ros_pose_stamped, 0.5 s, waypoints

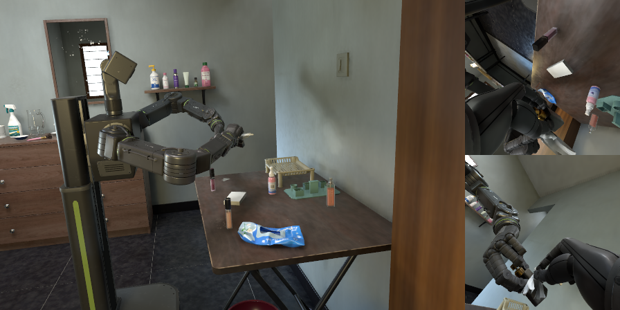R 526 9 999, 39 76 -51, 28 43 86, 0, tips 13 34 105, 14 46 106, 5 36 58, -8 35 51, -18 34 46. L 523 28 972, 74 -65 -20, 64 56 52, 14, tips 14 -24 105, 20 -51 105, 6 -50 106, -9 -36 47, -18 -35 43. Base. Camera 297 -1436 1252, 14 97 -22, 99 -16 -6
right_pose: {position: {x: 0.5264, y: 0.0085, z: 0.9986}, orientation: {x: 0.226, y: 0.840, z: 0.482, w: 0.101}}
right_gripper: {position: 0.0000}
right_thumb: {thumb_x: 0.0127, thumb_y: 0.0342, thumb_z: 0.1051}
right_index: {index_x: 0.0135, index_y: 0.0456, index_z: 0.1061}
right_middle: {middle_x: 0.0053, middle_y: 0.0364, middle_z: 0.0578}
right_ring: {ring_x: -0.0083, ring_y: 0.0348, ring_z: 0.0513}
right_little: {little_x: -0.0179, little_y: 0.0339, little_z: 0.0463}
left_pose: {position: {x: 0.5230, y: 0.0281, z: 0.9722}, orientation: {x: 0.464, y: 0.620, z: -0.049, w: 0.630}}
left_gripper: {position: 0.0137}
left_thumb: {thumb_x: 0.0144, thumb_y: -0.0242, thumb_z: 0.1046}
left_index: {index_x: 0.0202, index_y: -0.0507, index_z: 0.1055}
left_middle: {middle_x: 0.0058, middle_y: -0.0502, middle_z: 0.1058}
left_ring: {ring_x: -0.0087, ring_y: -0.0361, ring_z: 0.0473}
left_little: {little_x: -0.0183, little_y: -0.0350, little_z: 0.0432}
base: {forward: 0.0000, left: 0.0000, turn_left: 0.000}

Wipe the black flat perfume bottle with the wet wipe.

right_pose: {position: {x: 0.5243, y: 0.0144, z: 0.9988}, orientation: {x: 0.226, y: 0.841, z: 0.481, w: 0.100}}
right_thumb: {thumb_x: 0.0128, thumb_y: 0.0411, thumb_z: 0.1029}
right_index: {index_x: 0.0147, index_y: 0.0372, index_z: 0.1040}
right_middle: {middle_x: 0.0053, middle_y: 0.0364, middle_z: 0.0582}
right_ring: {ring_x: -0.0084, ring_y: 0.0350, ring_z: 0.0512}
right_little: {little_x: -0.0175, little_y: 0.0339, little_z: 0.0462}
left_pose: {position: {x: 0.5231, y: 0.0273, z: 0.9726}, orientation: {x: 0.464, y: 0.620, z: -0.049, w: 0.630}}
left_gripper: {position: 0.0000}
left_thumb: {thumb_x: 0.0133, thumb_y: -0.0433, thumb_z: 0.0984}
left_index: {index_x: 0.0184, index_y: -0.0407, index_z: 0.1020}
left_middle: {middle_x: 0.0049, middle_y: -0.0408, middle_z: 0.1015}
left_ring: {ring_x: -0.0090, ring_y: -0.0356, ring_z: 0.0470}
left_little: {little_x: -0.0178, little_y: -0.0342, little_z: 0.0437}
base: {forward: 0.0000, left: 0.0001, turn_left: 0.000}
